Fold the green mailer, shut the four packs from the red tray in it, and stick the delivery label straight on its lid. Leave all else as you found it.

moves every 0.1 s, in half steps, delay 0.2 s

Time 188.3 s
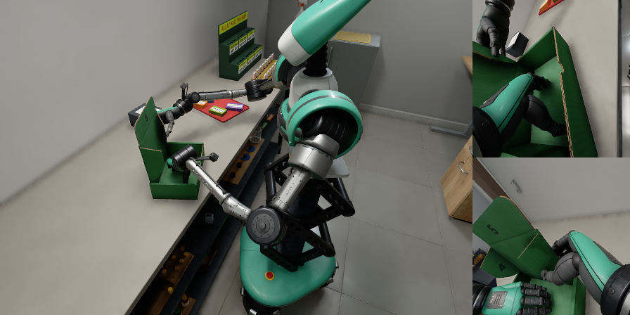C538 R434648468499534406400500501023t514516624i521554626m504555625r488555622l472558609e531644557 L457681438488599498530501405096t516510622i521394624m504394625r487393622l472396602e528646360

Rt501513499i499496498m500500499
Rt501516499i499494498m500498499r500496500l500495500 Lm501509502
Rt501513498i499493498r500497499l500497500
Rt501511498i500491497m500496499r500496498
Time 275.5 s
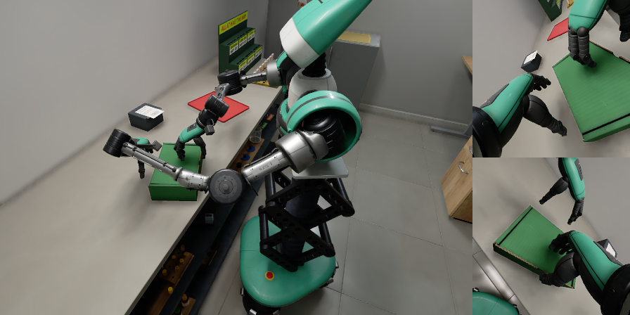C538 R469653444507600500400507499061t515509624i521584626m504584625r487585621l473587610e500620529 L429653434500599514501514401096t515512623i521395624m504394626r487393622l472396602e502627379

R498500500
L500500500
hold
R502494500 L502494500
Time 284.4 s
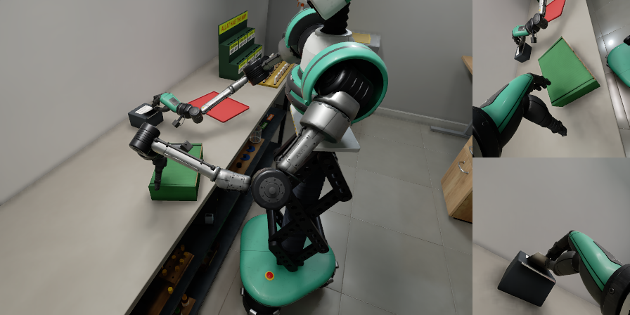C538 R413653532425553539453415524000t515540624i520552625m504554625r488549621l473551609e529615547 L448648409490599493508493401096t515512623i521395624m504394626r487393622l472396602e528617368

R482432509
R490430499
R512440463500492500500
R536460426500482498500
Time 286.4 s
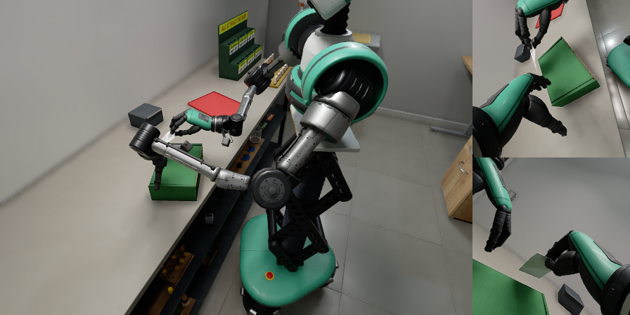C538 R456638449418557500443418499000t515540624i521552625m504554625r488549621l473551609e531625531 L448648409490599493508493401096t515512623i521395624m504394626r487393622l472396602e528617368

hold
hold
Rt500502499m500498499
hold
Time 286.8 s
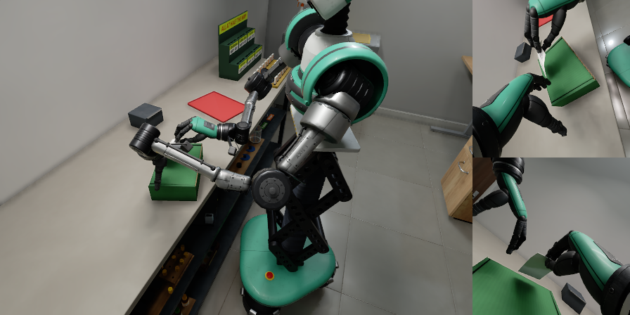C538 R459639445418557500443418499000t515540624i521552625m504554625r488549621l473551609e531625529 L448648409490599493508493401096t515512623i521395624m504394626r487393622l472396602e528617368

R502500502
hold
hold
hold
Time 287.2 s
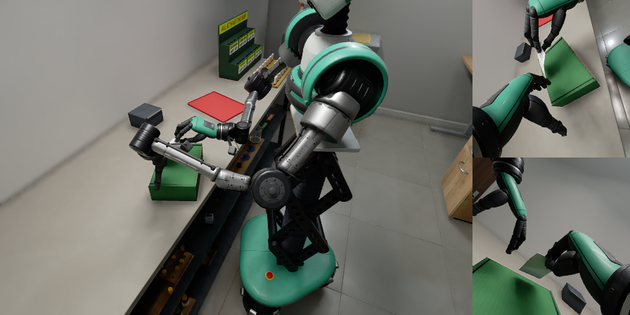C538 R459639445418557500443418499000t515540624i521552625m504553625r488549621l473551609e531625530 L448648409490599493508493401096t515512623i521395624m504394626r487393622l472396602e528617368

R499512490500502500500
R499524480500504500500
R499530480500504500500
R501528490
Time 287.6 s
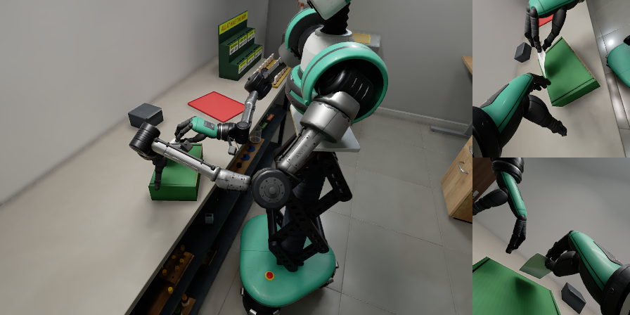C538 R459641444418557501443418500000t515540624i521552625m504553625r488549621l473551609e532626527 L448648409490599493508493401096t515512623i521395624m504394626r487393622l472396602e528617368

R510530499
R520532501 L500500506
R524534501 L502506528
R522534501 L501514552
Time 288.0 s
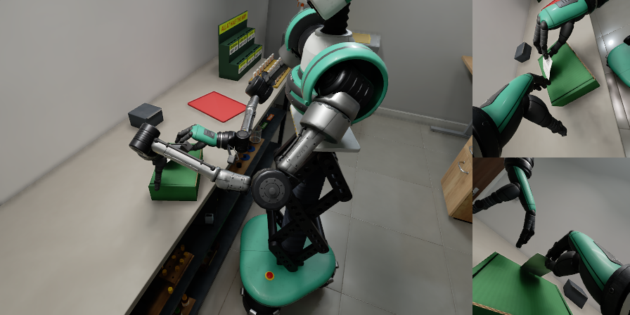C538 R460647442418557502443418501000t515540624i521552625m504553625r488549621l473551609e534628525 L448648409490599493508493401096t515512623i521395624m504394626r487393622l472396602e528617368

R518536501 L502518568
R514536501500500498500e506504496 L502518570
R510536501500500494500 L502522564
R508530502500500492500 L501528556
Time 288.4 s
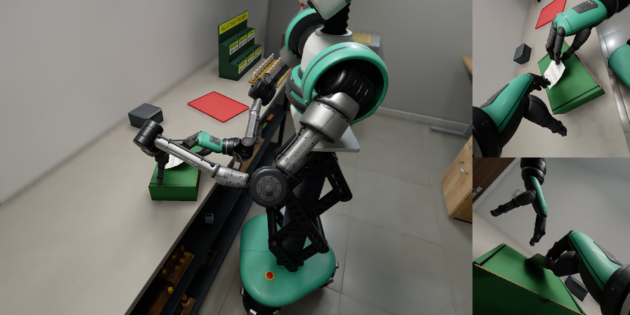C538 R464654442418557502443418501000t515540624i521552625m504553625r488549621l473551609e536630524 L448651420491599493508493401096t515512623i521395624m504394626r487393622l472396602e527619373

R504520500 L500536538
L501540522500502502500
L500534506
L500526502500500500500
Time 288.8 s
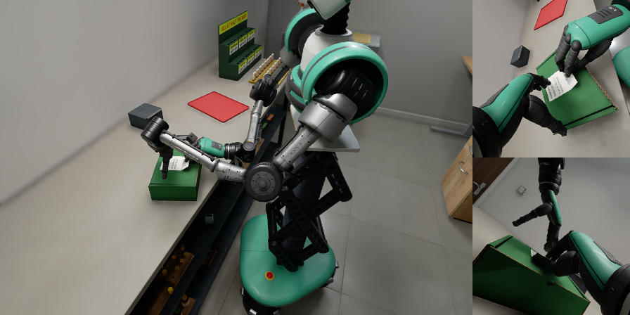C538 R465660442420560502440420501000t515539624i521552625m504553625r488549621l473551609e537631523 L448658430491599492508493401096t515512623i521395624m504394626r487393622l472396602e527621378

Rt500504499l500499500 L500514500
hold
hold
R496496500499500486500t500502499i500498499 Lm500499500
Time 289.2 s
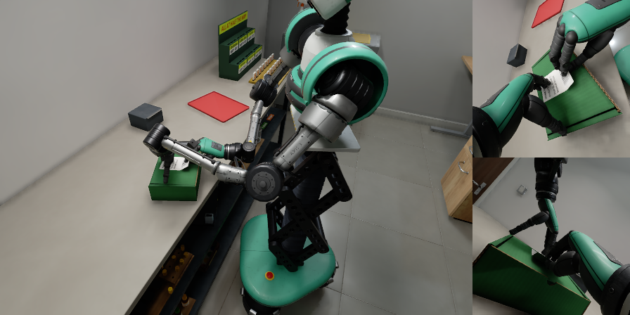C538 R465660442420560502440420501000t515539624i521552625m504552624r488549621l473550609e537631523 L448662430490599493507493400096t515512623i521395624m504395626r487393622l472396602e527622379

R492492500498500472500t500499500i500499500l500501500
R490490503500500464500i500501500m500501500r500501500l500502500 Lm499498499
R488490503500502462500t500498500i500502500m500502500r500502500l500503500
R486490501500502462500t500497500i500503500m500503500r500503500l500503500
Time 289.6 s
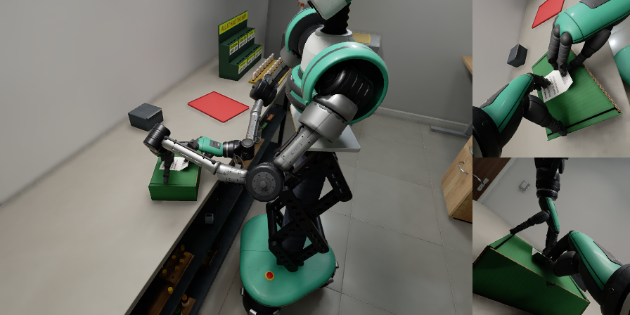C538 R465659442428570501430428501000t515539624i521552625m504552624r488549621l473550609e536630525 L448662430490599493507494400096t515512623i521395624m504395626r487393622l472396602e527622378

R488490499498500462500t500496500i500503500m500504500r500504500l500503500e482488497 Lm500499500
R488492499498500462500t500490500i500510500m500509500r500513500l500510500
R486494501500500462500t500490500m500509501l500510500
R488496501500500460500t500490500l500507500
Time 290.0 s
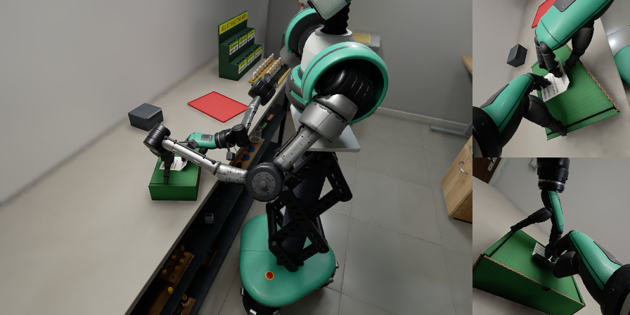C538 R463658442450587501413450502006t515535624i521555625m504556624r488553621l473554609e533628524 L448662430490599493507493400096t515512623i521395624m504393625r487393622l472396602e527622378

R490496501500500462500i500503500r500504501l500506500
R492498498498500464500t500496500 Lm500500501
R496502500498500466500
R500506500499500476500t501499500
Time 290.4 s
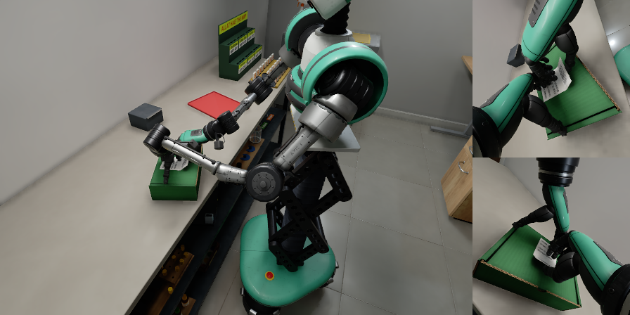C538 R462658442475597501403475501023t515525624i521563625m504564625r488564622l473565609e530626521 L448662430490599493507493401096t515512623i520395624m504392625r487393622l472396602e527622378

R506506500501500488500i501503500l500501500 Li502498500m499502501
R510506501502502494500t500503501i501503501
R514504501t500505501i501503501 Lm499502501
R514502501 Li501499500
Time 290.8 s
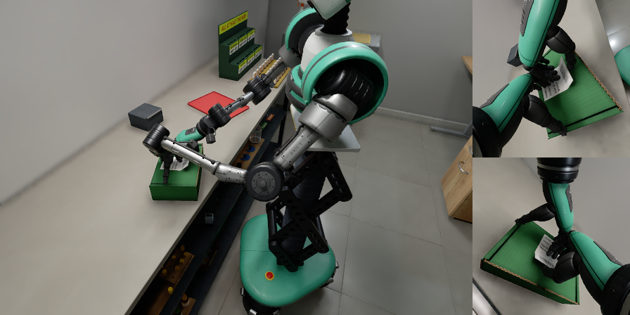C538 R463659442488599500401488501024t515524624i521563625m504564625r488565622l473567609e530626519 L448662430491599493508494401096t515512623i521394624m504392625r487393622l472396602e527622379

R514500501t500503500i499500500 Li500499500
R514500499i499499499 Lm500501500
R514500499
Ri500499500
